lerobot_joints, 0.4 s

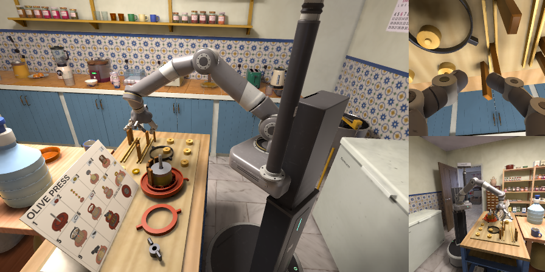R joints -28 48 11 75 -57 70 1, 683 301 173, 28 -29 -92, 81 59 6, 22, tips 0 -24 175, 30 125 157, 0 22 178, -30 124 157. Torso joints 808. Base. Camera -356 738 758, 66 -56 -49, -63 -77 3
{"j1.pos": -28.5, "j2.pos": 48.3, "j3.pos": 10.7, "j4.pos": 74.6, "j5.pos": -56.5, "j6.pos": 70.1, "j7.pos": 0.6, "grip.pos": 15, "thumb_x.pos": 0.0, "thumb_y.pos": -23.6, "thumb_z.pos": 175.4, "index_x.pos": 30.3, "index_y.pos": 124.7, "index_z.pos": 157.1, "middle_x.pos": 0.0, "middle_y.pos": 22.0, "middle_z.pos": 177.9, "ring_x.pos": -30.3, "ring_y.pos": 124.1, "ring_z.pos": 157.4, "t1.pos": 807.8, "forward.pos": 0.0, "left.pos": 0.0, "turn_left.pos": 0.0}

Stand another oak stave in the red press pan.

{"j1.pos": -22.4, "j2.pos": 52.4, "j3.pos": 12.6, "j4.pos": 69.7, "j5.pos": -56.4, "j6.pos": 62.1, "j7.pos": -12.5, "grip.pos": 15, "thumb_x.pos": 0.0, "thumb_y.pos": -23.9, "thumb_z.pos": 175.3, "index_x.pos": 30.3, "index_y.pos": 124.5, "index_z.pos": 157.2, "middle_x.pos": 0.0, "middle_y.pos": 21.6, "middle_z.pos": 177.8, "ring_x.pos": -30.3, "ring_y.pos": 124.4, "ring_z.pos": 157.1, "t1.pos": 807.8, "forward.pos": 0.2, "left.pos": 0.0, "turn_left.pos": 0.0}
